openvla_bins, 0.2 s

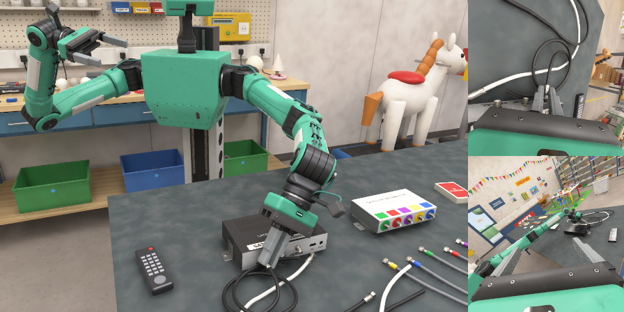R -331 -277 921, 94 30 -18, -34 63 -70, 110. L 67 204 676, -45 89 -10, -75 -43 -50, 11. Camera 492, 1 -92 -40

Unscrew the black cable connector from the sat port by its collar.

128 128 128 128 128 128 255 126 127 127 138 143 81 18
